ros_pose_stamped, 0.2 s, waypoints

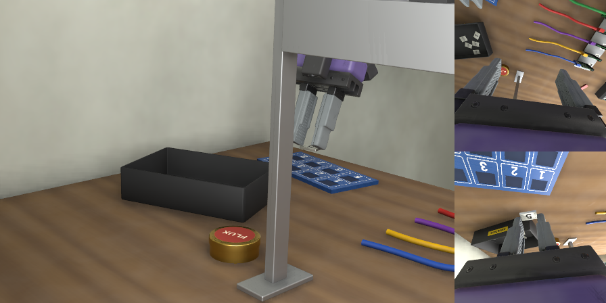R 462 -159 873, 43 3 -90, -7 100 0, 25. L 546 18 1072, 0 0 -100, 0 100 0, 94. Camera 1216 342 1093, -73 -63 -26, -66 75 2
right_pose: {position: {x: 0.4625, y: -0.1589, z: 0.8728}, orientation: {x: -0.033, y: 0.975, z: 0.005, w: 0.221}}
right_gripper: {position: 0.0250}
left_pose: {position: {x: 0.5457, y: 0.0177, z: 1.0724}, orientation: {x: 0.000, y: 1.000, z: 0.000, w: 0.000}}
left_gripper: {position: 0.0940}

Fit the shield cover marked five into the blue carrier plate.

right_pose: {position: {x: 0.4255, y: -0.1379, z: 0.8527}, orientation: {x: 0.065, y: 0.973, z: -0.017, w: 0.220}}
right_gripper: {position: 0.0000}
left_pose: {position: {x: 0.5462, y: 0.0173, z: 1.0722}, orientation: {x: 0.000, y: 1.000, z: 0.000, w: 0.001}}
